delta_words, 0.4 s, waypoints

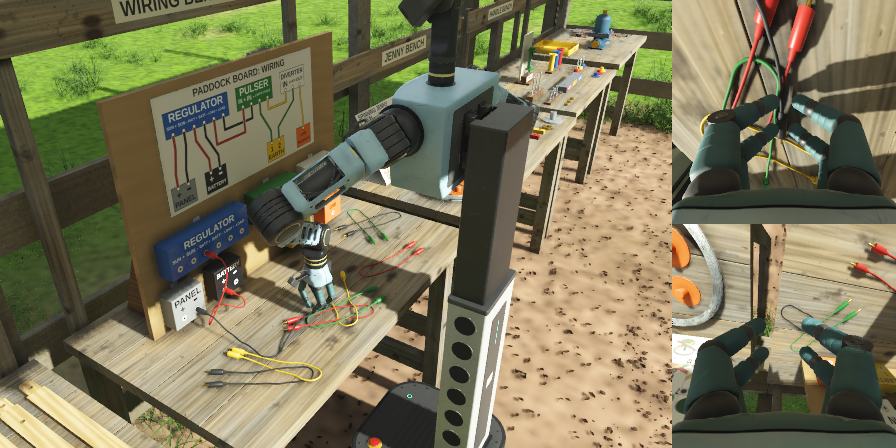R 260 754 1790, -7 100 3, -41 0 -91, 36, tips 19 -26 131, 19 26 131, -19 26 131, -19 -26 131. L -69 965 1257, 0 100 0, -67 0 74, 12, tips 19 16 129, 19 -12 129, -19 -14 129, -19 13 129. Base. Camera 992, -1 49 87, 100 2 0

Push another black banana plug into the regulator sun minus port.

R right 0 tipaway 0 open 1t500500500i500500500m500500500r500499500 L left 8 down 4 away 8 ccw 1 open 10t500503501i500493502m500495502r500506502 B500500500
